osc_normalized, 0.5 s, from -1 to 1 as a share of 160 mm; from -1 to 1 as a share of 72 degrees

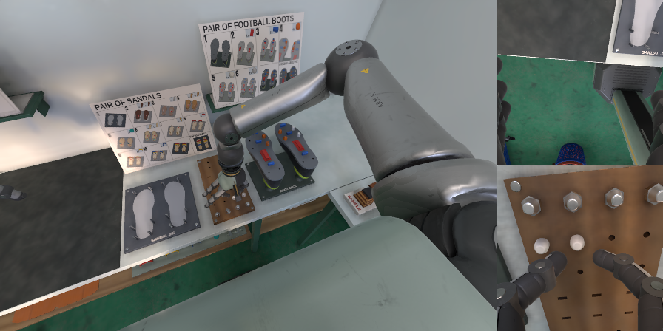R 453 -90 48, 0 3 -100, 1 100 3, 23, tips 0 -21 145, 23 102 129, 0 19 147, -23 101 131. L 453 425 333, 0 0 -100, 0 -100 0, 126, tips 0 76 145, 23 -74 147, 0 -74 147, -23 -74 147. Base. Head -21 53. Camera 124 -25 662, 56 -22 -80, -36 -93 0

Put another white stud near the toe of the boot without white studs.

[0.003, -0.005, -0.045, 0.000, 0.000, 0.000, 0.63, 0.000, 0.000, 0.000, 0.000, 0.000, 0.000, 0.000, 0.000, 0.000, 0.000, 0.000, 0.000, 0.000, 0.000, 0.000, 0.000, 0.000, 0.000, -1.00, 0.000, 0.000, 0.000, 0.000, 0.000, 0.000, 0.000, 0.000, 0.000, 0.000, 0.000, 0.000, 0.000, 0.000, 0.000, 0.000, 0.000]
